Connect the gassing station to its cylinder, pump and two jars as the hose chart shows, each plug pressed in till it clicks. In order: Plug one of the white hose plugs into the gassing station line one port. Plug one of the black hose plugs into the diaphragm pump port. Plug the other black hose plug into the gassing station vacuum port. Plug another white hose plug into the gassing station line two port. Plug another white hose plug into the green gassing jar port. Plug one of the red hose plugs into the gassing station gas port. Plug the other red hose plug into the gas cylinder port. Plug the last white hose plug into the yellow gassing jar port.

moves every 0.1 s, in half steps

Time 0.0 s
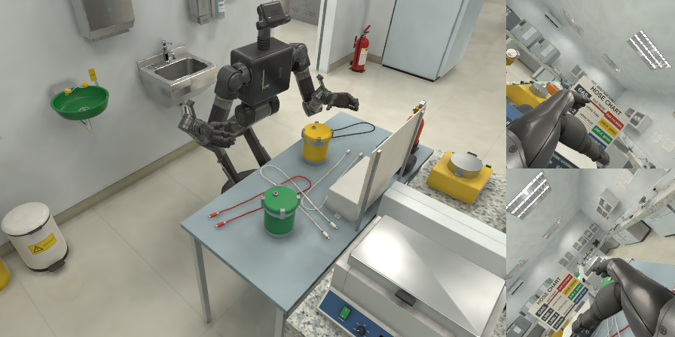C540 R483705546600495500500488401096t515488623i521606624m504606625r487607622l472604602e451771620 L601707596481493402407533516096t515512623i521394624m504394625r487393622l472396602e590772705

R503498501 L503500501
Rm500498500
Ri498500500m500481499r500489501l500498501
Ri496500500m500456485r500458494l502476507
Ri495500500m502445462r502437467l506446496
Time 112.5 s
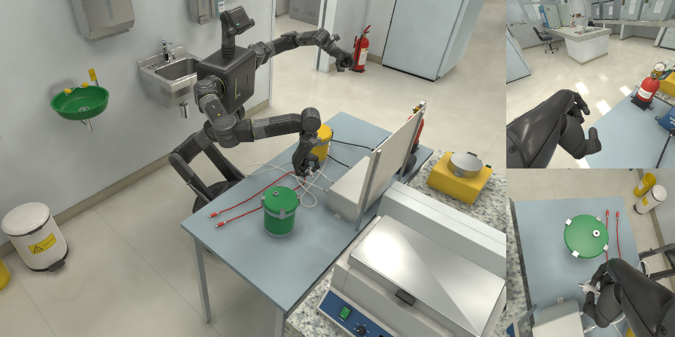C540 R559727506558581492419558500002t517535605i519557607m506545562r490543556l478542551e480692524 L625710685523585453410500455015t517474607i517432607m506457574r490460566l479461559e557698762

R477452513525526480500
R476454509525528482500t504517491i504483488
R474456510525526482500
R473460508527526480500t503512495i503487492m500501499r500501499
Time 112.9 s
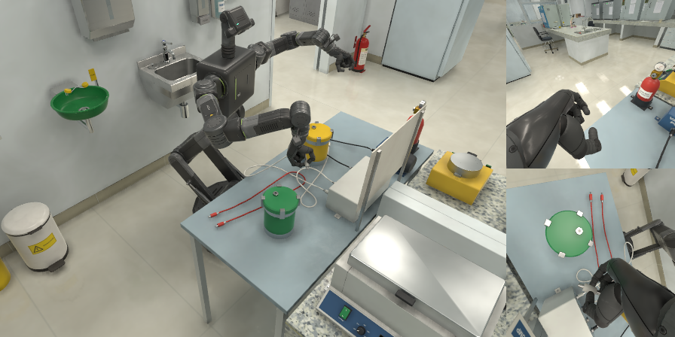C540 R554717508567574493429566525002t517534605i519557607m506545562r490543556l478542551e473691521 L625710685523585453410500455015t517474607i517432607m506457574r490460566l479461559e557698762

R472462506527526480500t503507497i502491494l500500499
R472464504525526480500
R472468504525526482500m500500501
R469472503525526482500i502491495r500500501l501500501
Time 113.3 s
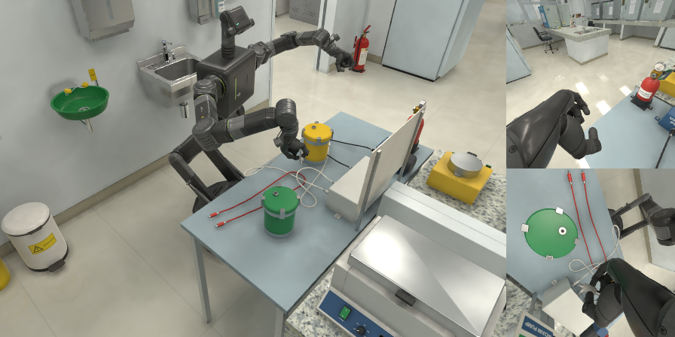C540 R549711509575566492445568549003t518534606i519558607m506546562r490544555l478542550e463692519 L625709685524585453410500455015t517474607i517432607m506457574r490460566l479461559e557698762

R468478499525526482500
R466480495525526480500t502510495i502489493
R467486493525526480500t501510496i501489494
R467492491527528480500i501489493
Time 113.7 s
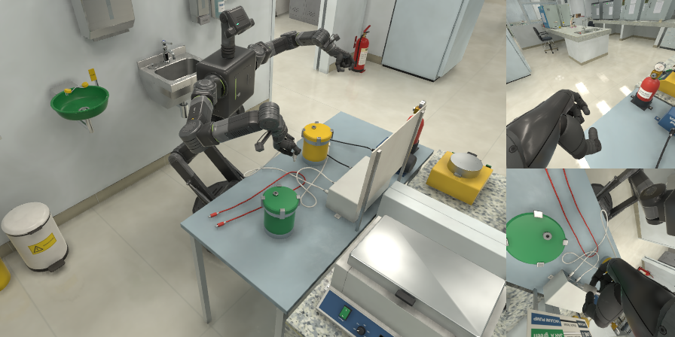C540 R543707508581557488465563569003t517534606i518558607m506546562r490543556l478542551e451694519 L625709685524585453410500455015t517474607i517432607m506457574r490460566l479461559e557698762

R466500489527526480500t503512494i503487492
R467504487525526480500t503510495i502489493
R468510482525526480500t503509496i502490494
R472514481525526482500t502508497i502491495
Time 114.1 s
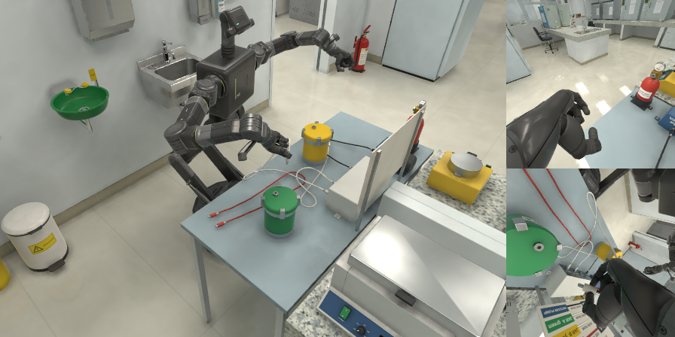C540 R537708505585549482488553584003t517534606i518558607m506546562r490543556l478542551e437696520 L625709685524585453410500455015t517474607i517432607m506457574r490460566l479461559e557698762

R473518480525526482500
R475522479525526480500
R476526477525526480500
R478528476525526480500
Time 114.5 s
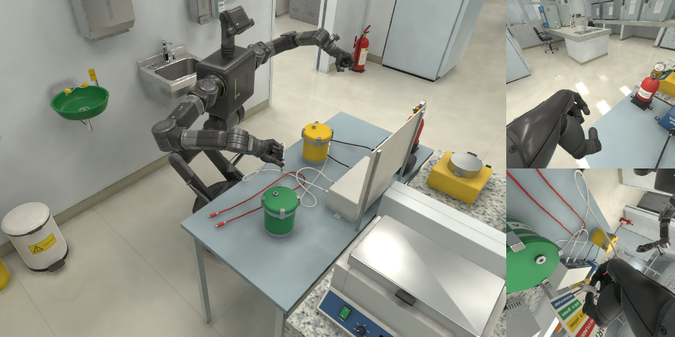C540 R532713500587541474510537592003t517534606i519558607m506546562r490543556l478542551e425696523 L625709685524585453410500455015t517474607i517432607m506457574r490460566l479461559e557698762

R481530477525526480500
R483534477525526480500
R485534478525526480500t503511495i502489493
R487534477525526482500t503513494i502487492
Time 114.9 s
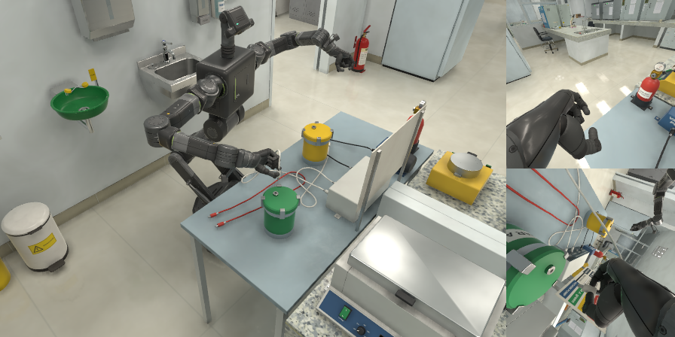C540 R529719495587535464531518593003t517534606i519557607m506546562r490543556l478542551e416694527 L625709685524585453410500455015t517474607i517432607m506457574r490460566l479461559e557698762

R489534481523524483500t503517490i503485491
R492530484520522484500t503519489i503483490
R496526489515518488500t504521487i502481488
R497522492512512491500t504521487
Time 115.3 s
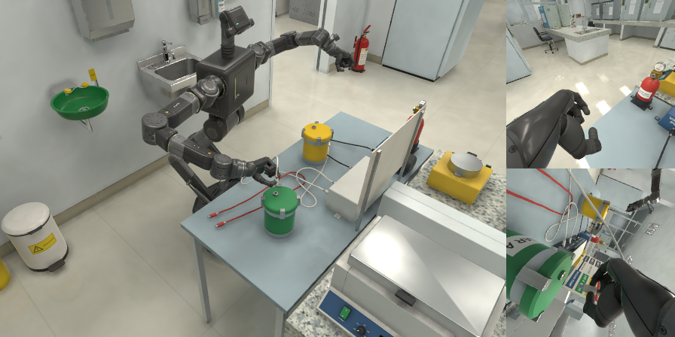C540 R527725491584532456545502589002t516534606i519557607m506546562r490543556l478542551e413692529 L625709685524585453410500455015t517474607i517432607m506457574r490460566l479461559e557698762

R499516496507508495500i504480487
Rt503518490i503483490
Rt503514493i502487493m500500499r500500499l500500499
Rt503510495i502490495
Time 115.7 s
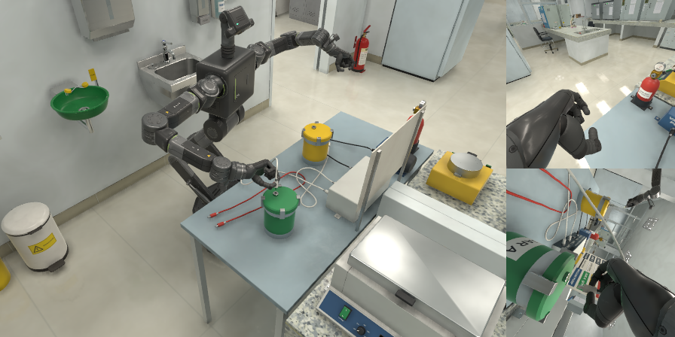C540 R527727491583532455548500588002t516534606i520557608m506546562r490543556l478542550e412692529 L625709685524585453410500455015t517474607i517432607m506457574r490460566l479461559e557698762

hold
hold
hold
hold
R505498502
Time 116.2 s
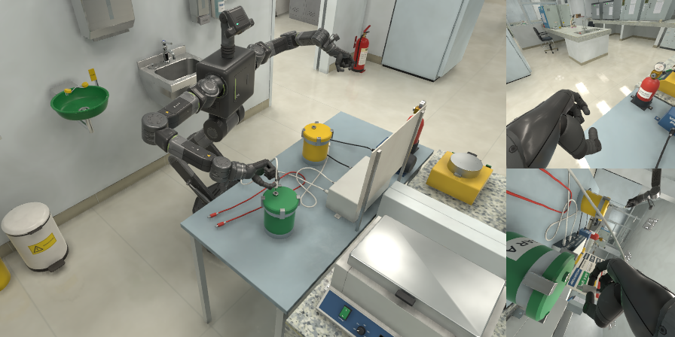C540 R527727491583532455548500588002t516534606i522557608m506546562r490543555l478542550e412692529 L625709685524585453410500455015t517474607i517432607m506457574r490460566l479461559e557698762

hold
hold
hold
R500500500509500497500
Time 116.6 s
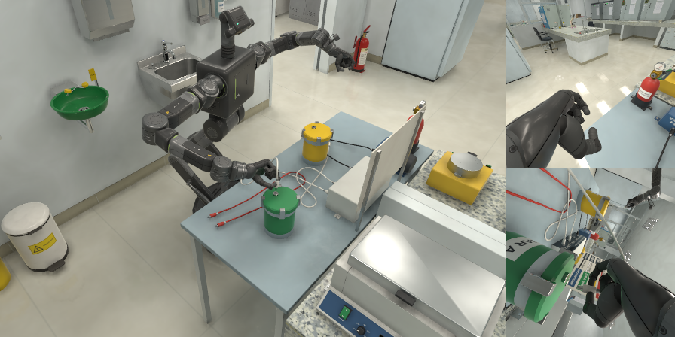C540 R527727491584532455548500588002t516534606i522557608m506546562r490543555l478542550e413692529 L625709685524585453410500455015t517474607i517432607m506457574r490460566l479461559e557698762

R500500500518500496500
R500502500521500494500
R501502502519500495500
R501502502516500496500
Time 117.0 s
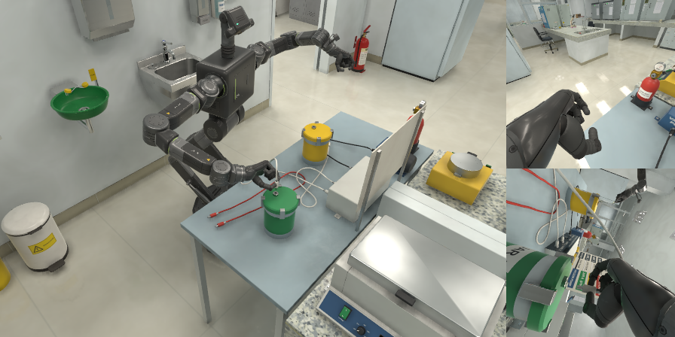C540 R527728491585534460547486587002t516534606i522557608m506546562r490543555l478542550e413693528 L625709685524585453410500455015t517474607i517432607m506457574r490460566l479461559e557698762

R501502502514500497500
R501502502510500498500
R500502500506500498500
hold
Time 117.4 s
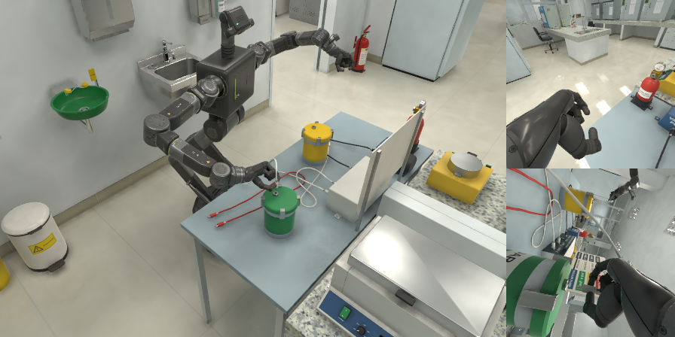C540 R527728491585535462547480586002t516534606i522557608m506546562r490543555l478542550e414693528 L625709685524585453410500455015t517474607i517432607m506457574r490460566l479461559e557698762

hold
hold
R503504501501500502500
R503508501
R503512501503500501500
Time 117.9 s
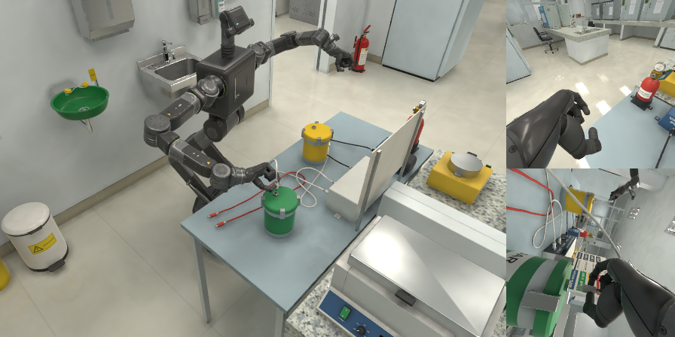C540 R527730491585536462547480586002t516534606i522557608m506546562r490543555l478542550e414694528 L625709685524585453410500455015t517474607i517432607m506457574r490460566l479461559e557698762

R500514500503500501500
R500514500
R500512500
R500510500
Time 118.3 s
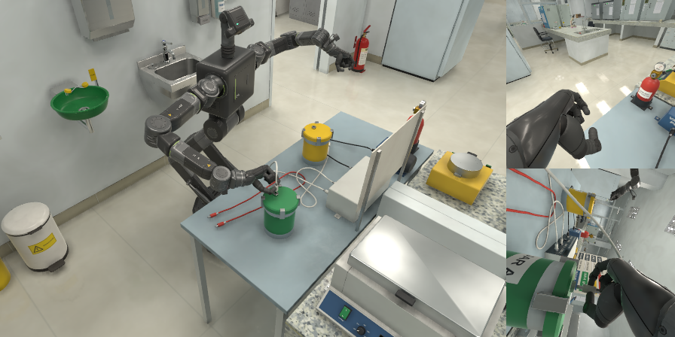C540 R527733491585537462547479586002t516534606i522557608m506546562r490543555l478542550e415694527 L625709685524585453410500455015t517474607i517432607m506457574r490460566l479461559e557698762

R500508500
R502510499503500501500
R502510499506500500500t503512494i499489494m500500501r500500501l500500501
R500510500t503512494
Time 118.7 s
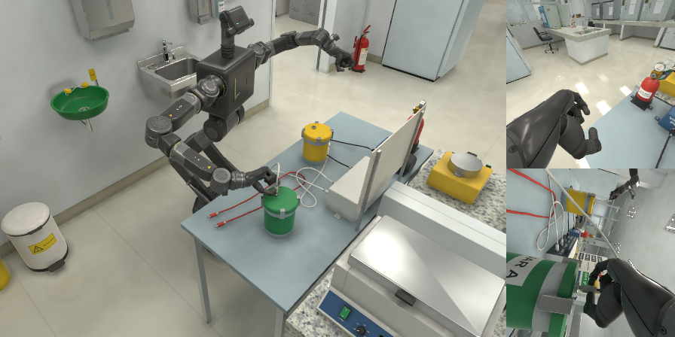C540 R527734491585537463547477585002t515534606i522557608m506546562r490543556l478542550e416695527 L625709685524585453410500455015t517474607i517432607m506457574r490460566l479461559e557698762

R500508500504500499500t503514493i499487492
Rt504516491i500485490
Rt505518490i501483489
Rt505520488i501481488l501500500
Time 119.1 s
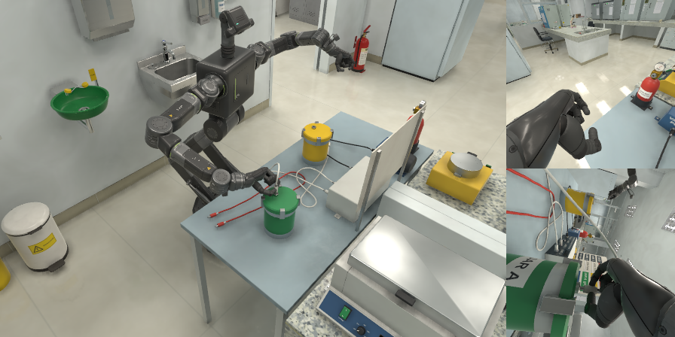C540 R527734491585537463547476585002t514535606i519557608m506546562r490543556l478542551e416695527 L625709685524585453410500455015t517474607i517432607m506457574r490460566l479461559e557698762

Rt506522486i503480486
Rt506522487
hold
hold
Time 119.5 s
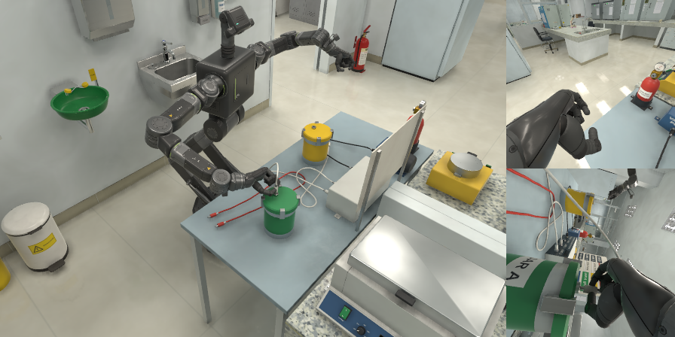C540 R527734491585537464547476585001t514535606i519557608m506546562r490543556l478542551e416695527 L625709685524585453410500455015t517474607i517432607m506457574r490460566l479461559e557698762

R502506499503500501500
R502512499
R503518501506500500500
R501522502506500500500
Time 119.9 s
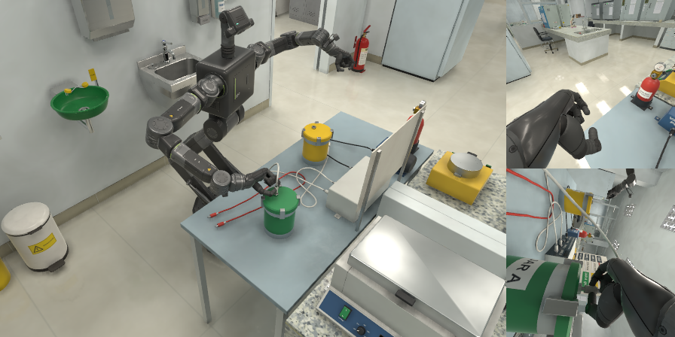C540 R527735491585538465547474584001t512535606i519557608m506546562r490543556l478542551e416695527 L625709685524585453410500455015t517474607i517432607m506457574r490460566l479461559e557698762

R500522500508500499500
R502522499508500499500
R501522497510500498500
R500522496512500498500
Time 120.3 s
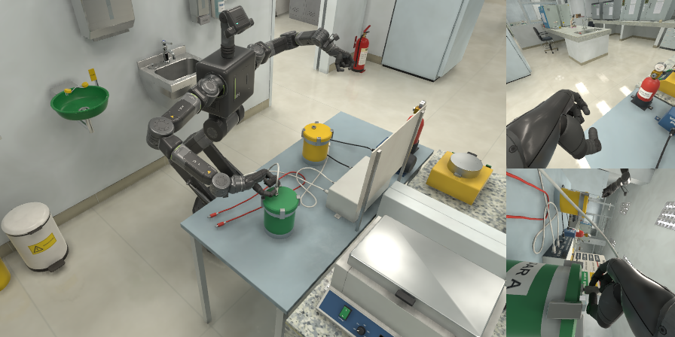C540 R527736491586538467546468583001t511536605i519557608m506546562r490544557l478542551e417696526 L624709686524585453410500455015t517474607i517432607m506457574r490460566l479461559e557698762

R500522496512500498500
R500522496512500498500
R500516496511500496500
R500516496511500496500
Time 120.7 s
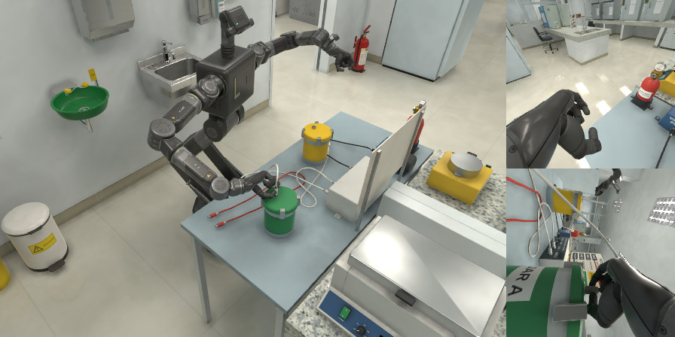C540 R527737491588538470545461580000t511536605i519557608m506546562r490544557l478542551e418697526 L624709686524585453410500455015t517474607i517432607m506457574r490460566l479461559e557698762

hold
R500516496
hold
hold
R501512497496502501500
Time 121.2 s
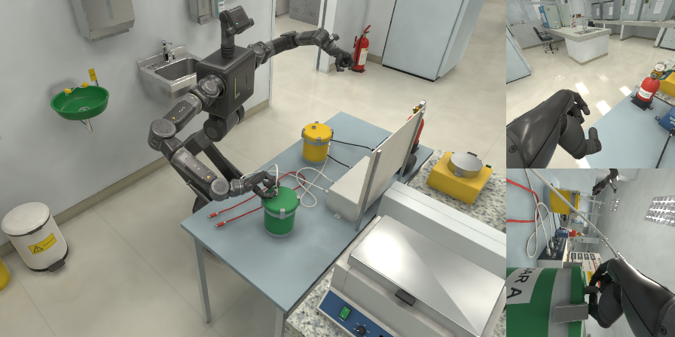C540 R527737491588537470544459580000t511536605i519557608m506546562r490544557l478542551e419698526 L624709686524585453410500455015t517474607i517432607m506457574r490460566l479461559e557698762

R502508499491502503500
R500504500486500503500
R500500500486500503500
hold
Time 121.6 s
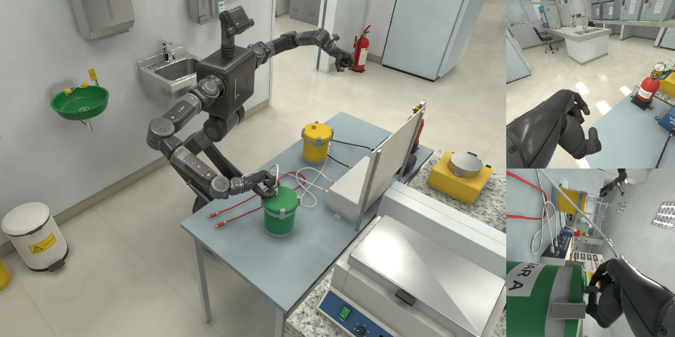C540 R527737491587536466545467583001t512536606i519557608m506546562r490543556l478542551e417697526 L625709685524585453410500455015t517474607i517432607m506457574r490460566l479461559e557698762

hold
R500504500t507514493i502486491m500499503r500499501l500499501
R502508499t506501498i500500497m500499506r500499503l501499503
Rt505492501i499510500m500499509r500498505l501497506
Rt504491500i497511500m500500506r500498508l501498507
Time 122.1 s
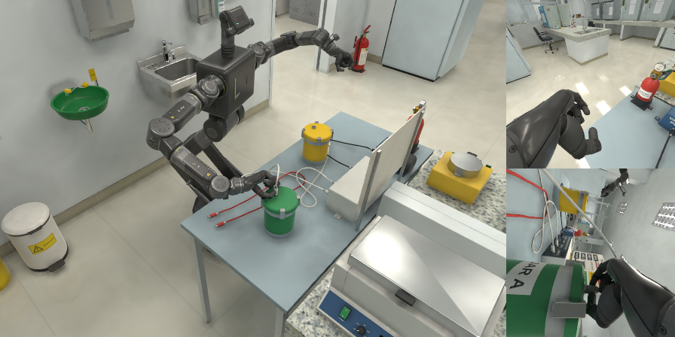C540 R527737491587536466546467583004t515534605i519561607m506544569r490542560l479540554e417697526 L625709685524585453410500455015t517474607i517432607m506457574r490460566l479461559e557698762

Rt504490501i498510501m500500505r500498507
Rt502495501i499503501m500499503r500498506
Rt501498501m500500502r500500504l500500501
Rm500500502
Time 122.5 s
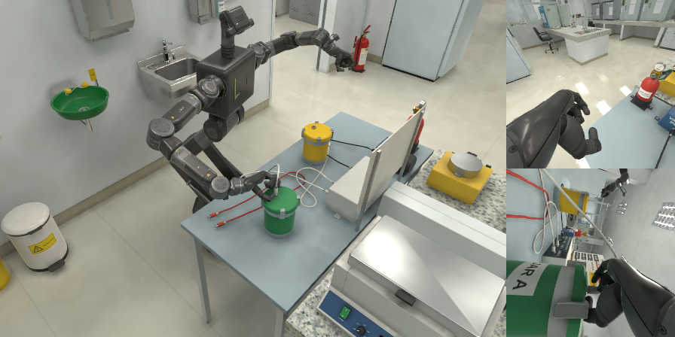C540 R527738491587536466546467583016t517525607i517569608m506544573r490540568l479539559e417697526 L625709685524585453410500455015t517474607i517432607m506457574r490460566l479461559e557698762

Rm500500502
Rm500500503
R495498504503500501500 L500492496500504500500
R484492508507502506500r500500499 L497480491500508500500
R474484512514506510500r500500498 L487474475501516502500
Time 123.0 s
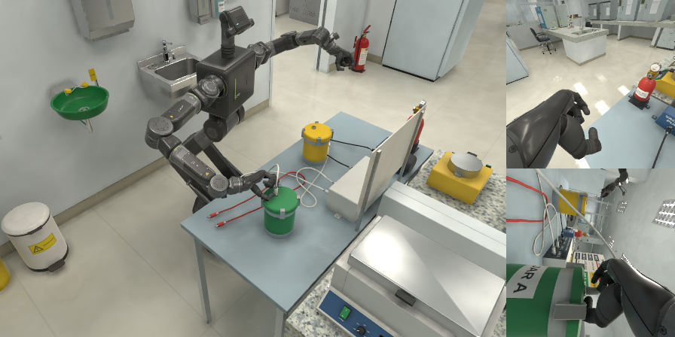C540 R525737492586539467547466581016t517525607i517568608m506544576r490540568l479539559e416696527 L624707684522585452409500459015t517474607i517432607m506457574r490460566l479461559e557698762

R470478511521510516500m500500499 L471480451503526501500
R471478513528512517500 L457492431503532501500
R474480510531512521500r500500499 L451500418503536501500
R479480508531512521500t500501500 L448506412503536501500
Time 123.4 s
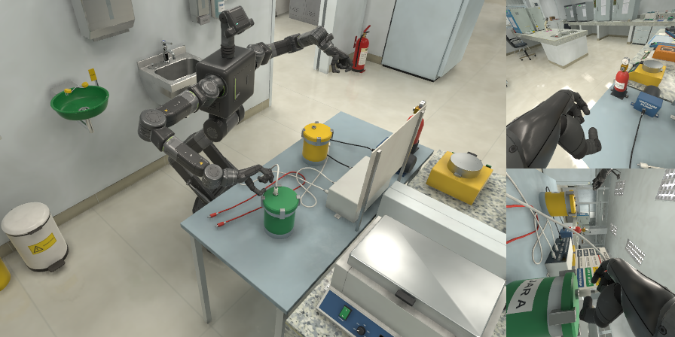C540 R519734494577556469558458570016t517525607i517568608m506544575r490540566l479539559e410690530 L615705670510586451402500480015t517474607i517432607m506457574r490460566l479461559e563700757

R483478506531512521500 L450508412503536501500
R486476507532512522500e485482512 L448510412503536501500
R486474507532514522500 L448510412503536501500
R488474507531514521500 L449512414504534499500e537512446
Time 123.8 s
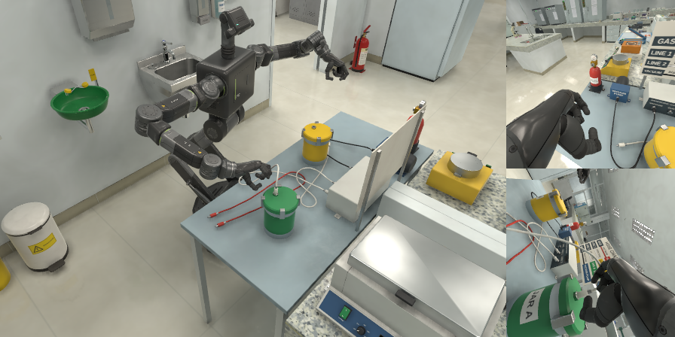C540 R515730496565572476571455554015t518526607i517568608m506544575r490540566l479539559e407686533 L604708652498587452400500505015t517474607i517432607m506457574r490460566l479461559e571704747

R487472505532514522500 L449512414502536499500
R491474503534512522500 L449512414502536499500
R491474505534512522500 L449512414503536501500
R491474505531514521500 L449512414502536499500
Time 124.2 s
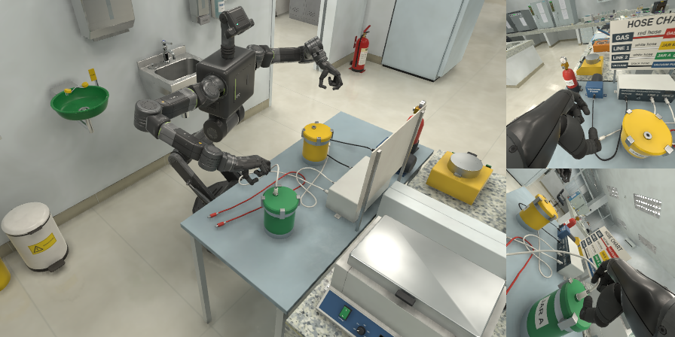C540 R512725497551585489581456538015t518526607i517568608m506544575r490540566l479539559e407681534 L593710634486589456404500529015t517474607i517432607m506457574r490460566l479461559e578707734

R491472503531514521500 L449512414502536499500
R493470505531514521500 L449514414502536499500
R493470505532512522500e511486496 L449514414502534499500
R493472505531512521500 L449514414502534499500
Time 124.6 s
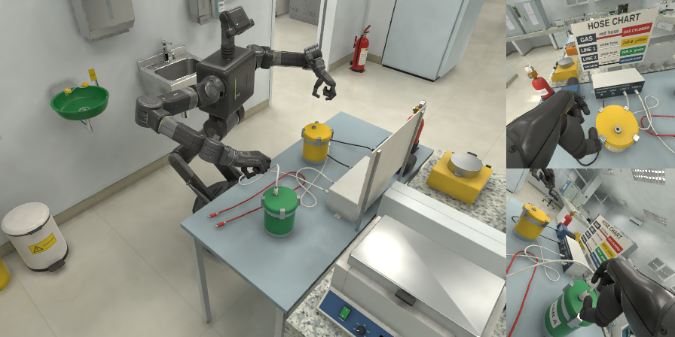C540 R510720498537593504590463521015t518526607i517568608m506544575r490540566l479539559e409676533 L582713616477590462415500552015t517474607i517432607m506457574r490460566l479461559e583709718

R493472505531514521500 L447512413501534497500
R493472505531514521500 L451512418501532497500
R493468505532514522500 L454510427501530497500
R494470507532512522500 L464508443502526499500e503498445
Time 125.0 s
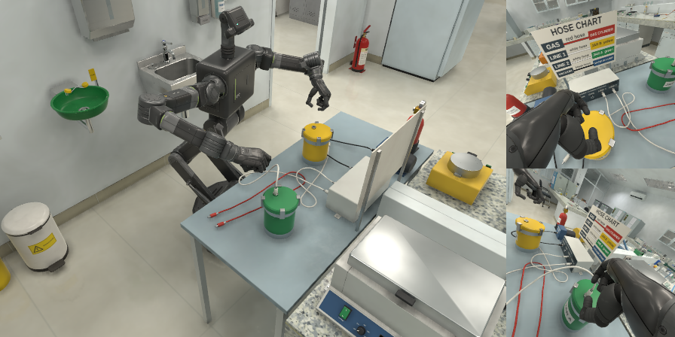C540 R508715499525594522596474505015t518526607i517568608m506544575r490540566l479539559e412673532 L572716600470590470428500570015t517474607i517432607m506457574r490460566l479461559e585711702

R494470507531512521500 L475504462500522500500
R494470507531512521500 L488502479500516500500
R493470505531514521500 L495500493
R493474505528512519500
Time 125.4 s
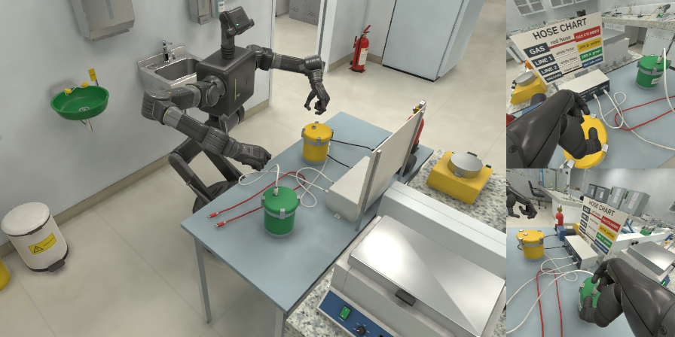C540 R506710500513590540599489492015t518526607i517568608m506544575r490540566l479539559e417668531 L570717596468591473435499576015t517474607i517432607m506457574r490460566l479461559e586710696

R495480504525510516500 L499498503
R497486503520508514500
R497490503515506512500
R499492503509504507500 L499498503
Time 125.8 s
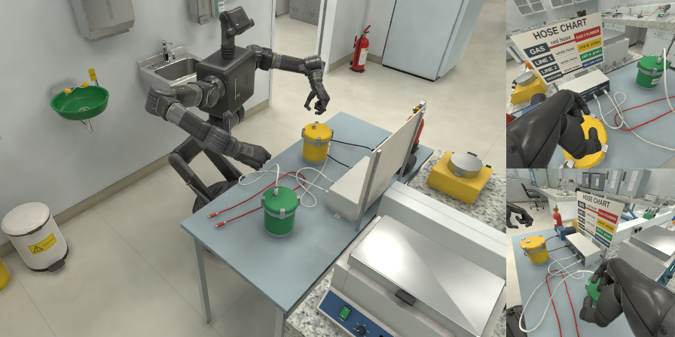C540 R505707501508585552599500486015t518526607i517568608m506544575r490540566l479539559e422663531 L570717596468591473435499576015t517474607i517432607m506457574r490460566l479461559e586710696

hold
hold
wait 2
R500498504
R498498505 L500496504
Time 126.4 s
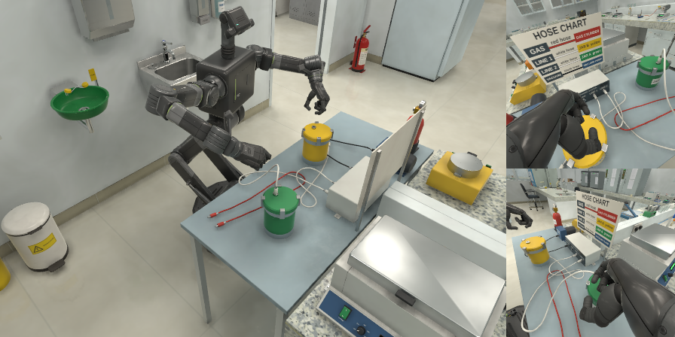C540 R505707501507585552599500485015t518526607i517568608m506544575r490540566l479539559e423663531 L569717596468591473435499576015t517474607i517432607m506457574r490460566l479461559e586710696

hold
hold
hold
hold
B500496498
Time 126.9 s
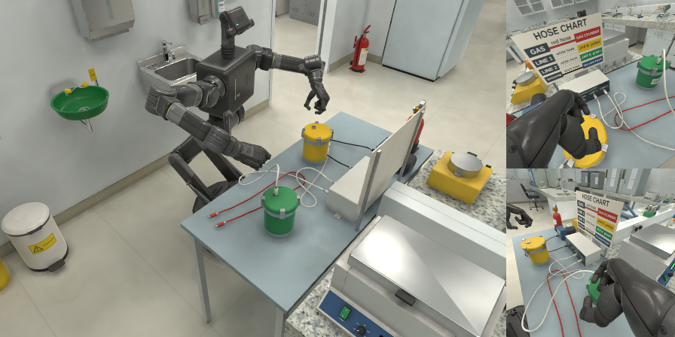C540 R505707501507585552599500485015t518526607i517568608m506544575r490540566l479539559e422663531 L569716596468591473435499576015t517474607i517432607m506457574r490460566l479461559e586710696

B499489494
B498480489
R495500498 B497472485
B497464481
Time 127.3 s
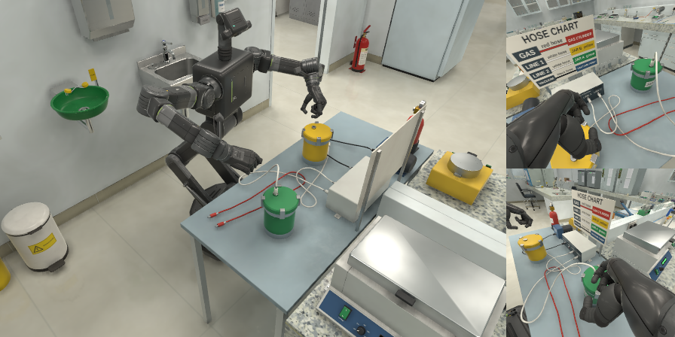C540 R495707494509585552598500482015t518526607i517568608m506544575r490540566l479539559e415663527 L563716586467590474437499578015t517474607i517432607m506457574r490460566l479461559e583710687

B496457477
B496451473
B495445471
B494442469
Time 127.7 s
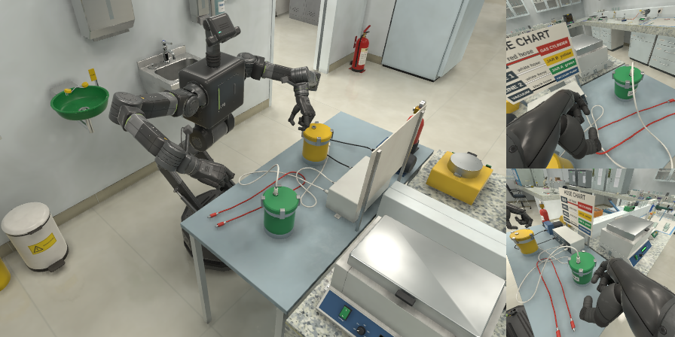C540 R471707475513585551597500475015t518526607i517568608m506544575r490540566l479539559e395663515 L546716562465591477444499583015t517474607i517432607m506457574r490460566l479461559e574710663

B494439467
B493436465
B493437466
B493437466
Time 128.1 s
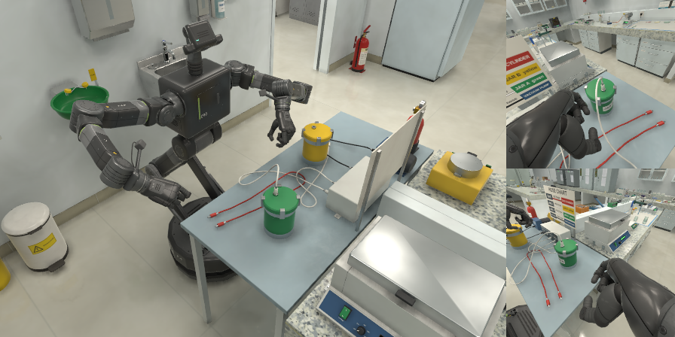C540 R439707454518585550594500465015t518526607i517568608m506544575r490540566l479539559e367663502 L521716534463591480452499588015t517474607i517432607m506457574r490460566l479461559e560710633

B494438466
B494440468
B495443469
B495449473
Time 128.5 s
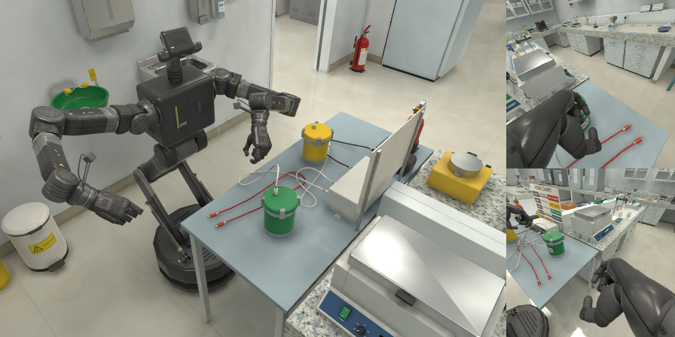C540 R407707438523585548590500457015t518526607i517568608m506544575r490540566l479539559e340663493 L496716510461591484460499592015t517474607i517432607m506457574r490460566l479461559e543710605

B496454475
B496461479
B497468482
B498477487
